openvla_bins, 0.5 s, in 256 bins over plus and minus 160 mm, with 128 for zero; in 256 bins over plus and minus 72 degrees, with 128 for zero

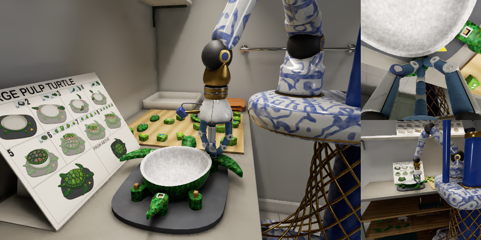R 92 84 664, 1 95 30, 32 -29 90, 4, tips 0 -5 147, 12 7 147, -9 5 148. Base. Camera 1149, -1 -96 -29

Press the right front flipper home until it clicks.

128 141 132 128 128 128 0 128 128 128 123 126 128 129 128 128 128 128 128
